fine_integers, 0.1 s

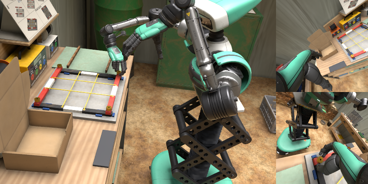R 477 -164 923, 0 1 -100, -60 80 1, 30, tips 15 24 124, 24 70 126, 6 70 125, -10 40 66, -21 39 59. L 413 324 1268, 0 0 -100, -100 0 0, 96, tips 15 12 123, 21 -106 124, 4 -106 125, -13 -107 122, -28 -104 102. Base. Camera 519 1203 1701, -10 -83 -55, -99 5 9
47712,-16399,92264,-9956,29728,147,3025,1524,2436,12431,2409,6956,12555,639,6966,12524,-973,3983,6625,-2146,3893,5926,41335,32389,126770,22207,-22199,45,9600,1503,1201,12308,2111,-10566,12423,398,-10620,12530,-1255,-10691,12154,-2814,-10439,10221,0,0,0

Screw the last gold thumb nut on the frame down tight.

47716,-16511,92228,-9969,29766,25,3015,1537,2497,12432,2412,6961,12553,637,6961,12527,-975,3986,6640,-2083,3915,5903,41281,32309,126813,22210,-22205,48,9600,1502,1201,12308,2111,-10566,12423,398,-10620,12530,-1255,-10691,12154,-2814,-10439,10221,-12,9,-2
